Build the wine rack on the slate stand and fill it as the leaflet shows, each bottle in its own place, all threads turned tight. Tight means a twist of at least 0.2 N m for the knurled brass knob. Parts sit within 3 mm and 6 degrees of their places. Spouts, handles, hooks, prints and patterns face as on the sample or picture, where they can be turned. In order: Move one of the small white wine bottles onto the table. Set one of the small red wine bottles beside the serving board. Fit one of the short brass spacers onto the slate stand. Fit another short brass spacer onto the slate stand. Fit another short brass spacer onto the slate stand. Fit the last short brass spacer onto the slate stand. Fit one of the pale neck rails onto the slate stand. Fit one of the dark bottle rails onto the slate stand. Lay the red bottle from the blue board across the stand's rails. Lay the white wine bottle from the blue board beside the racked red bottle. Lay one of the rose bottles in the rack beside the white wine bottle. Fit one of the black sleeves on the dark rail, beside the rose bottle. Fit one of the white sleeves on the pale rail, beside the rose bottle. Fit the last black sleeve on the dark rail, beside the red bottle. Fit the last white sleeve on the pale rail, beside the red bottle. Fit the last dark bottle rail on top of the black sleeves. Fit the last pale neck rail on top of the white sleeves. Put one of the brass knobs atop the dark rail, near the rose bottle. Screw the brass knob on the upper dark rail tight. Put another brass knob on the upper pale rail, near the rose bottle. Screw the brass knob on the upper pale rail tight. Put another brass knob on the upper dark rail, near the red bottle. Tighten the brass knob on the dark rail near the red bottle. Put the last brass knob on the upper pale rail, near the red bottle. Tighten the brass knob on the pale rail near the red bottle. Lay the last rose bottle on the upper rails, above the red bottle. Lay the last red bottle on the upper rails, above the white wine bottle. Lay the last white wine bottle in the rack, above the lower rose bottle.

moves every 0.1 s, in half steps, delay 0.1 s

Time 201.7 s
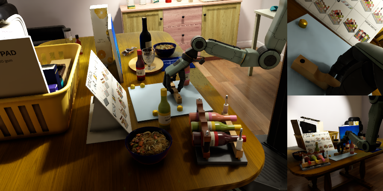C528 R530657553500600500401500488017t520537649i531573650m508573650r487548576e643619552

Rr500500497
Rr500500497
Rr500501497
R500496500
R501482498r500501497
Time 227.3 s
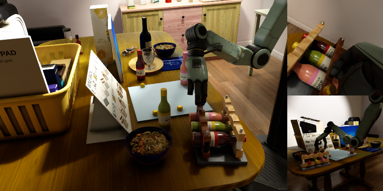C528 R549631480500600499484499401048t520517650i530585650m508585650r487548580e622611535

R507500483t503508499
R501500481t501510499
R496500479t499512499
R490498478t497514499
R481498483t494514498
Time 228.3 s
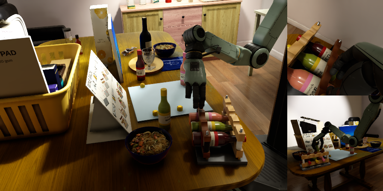C528 R544631475500600499484499401027t517539647i530585650m508585650r487548580e618609533

R501502524t498489502
R508502523t501486502
R514502519t504485503
R519502517t507486503
R522502524t510491502
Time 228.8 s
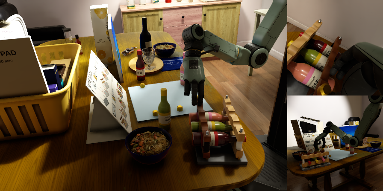C528 R546631481500600499484499401042t512524649i530585650m508585650r487548580e620610535

R519502532t510497501
R509502521t504502500
R501500509t500505499
R499500502t499506499
hold
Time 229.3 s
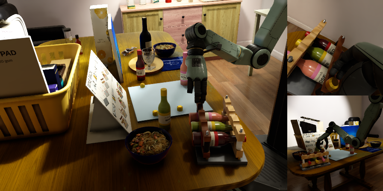C528 R548631485500600499484499401040t520525649i530585650m508585650r487548580e623611537

R502500496
R501498481
R500498468
R504498469
R509500478
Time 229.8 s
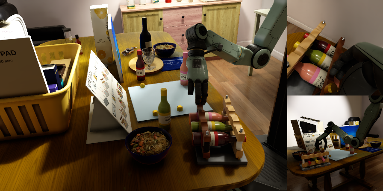C528 R549631480500600499484499401046t519519649i530585650m508585650r487548580e622611535

R508502480t501510499
R507500477t501513499
R516500476t499516499
R526502485t497517498
R517502516t497512498
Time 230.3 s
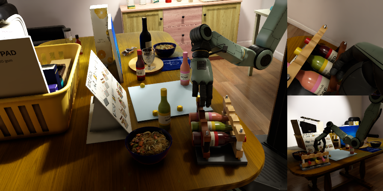C528 R553631476500600499484499401035t520531648i530585650m508585650r487548580e625612534

R501500544t499500500
R476498546t500494501
R460500533
R472502516
R491502505
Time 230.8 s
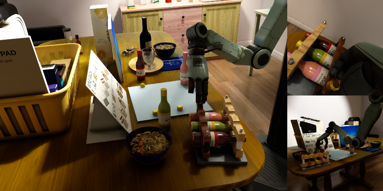C528 R548631485501600498484499401037t519529649i530585650m508585650r487548580e623611537

hold
hold
hold
R498502499502500501500t500502500i500497500m500498500
R501504498504500502500t500506500i500494500m500495500
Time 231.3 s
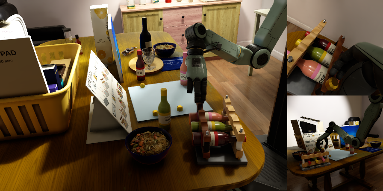C528 R548631485500600499484499401036t519529649i530584650m508585650r487548580e623611537

Rt500509500i500491500m500492500
Rt500510500i500490500m500490500
R499500502500502500500t500504500i500497500m500495500
Rt500498500i500499499m500495500
R500502500500502500500t501508497i500494498m499496498
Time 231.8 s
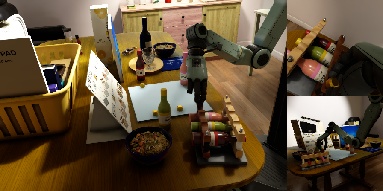C528 R548632485500600500483500401021t519535649i531576651m509575650r487548580e623611537

Rt502522493i498487496m499490496r500500497
R500500500500502500500t503528491i498485496m499489495r500500496
R500500500500508500500
R500500500500532500500t503527491m500489495r500500497
R500500500500556500500t503527490i497486495r500500497
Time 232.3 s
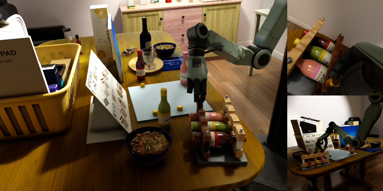C528 R548632485500600500471500404017t519538649i531573650m508574649r487549575e626613537

R500500500500566500500t504529489i497485495m499488494r500500497
R501500498502570501500t505532487i497484494m499486493r500501497
R501500498502570501500t506536485i497482493m499484492r500501497
R501500498500570500500r500501497
R501500498500570500500r500501497
